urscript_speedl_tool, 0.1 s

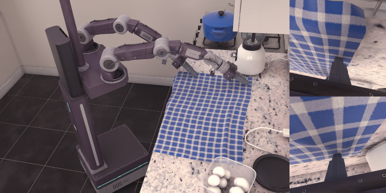R 452 1121 1459, 78 62 -11, 14 0 99, 0. L 184 1121 1579, 67 69 -27, 38 0 92, 0. Camera 1139, -6 62 78, 100 10 0

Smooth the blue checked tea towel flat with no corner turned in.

speedl(in_tool([0.000, 0.000, 0.000, 0.00, 0.00, 0.00]), a=5) # right
rq_move(255) # right
speedl(in_tool([0.000, 0.000, 0.000, 0.00, 0.00, 0.00]), a=5) # left
rq_move(255) # left
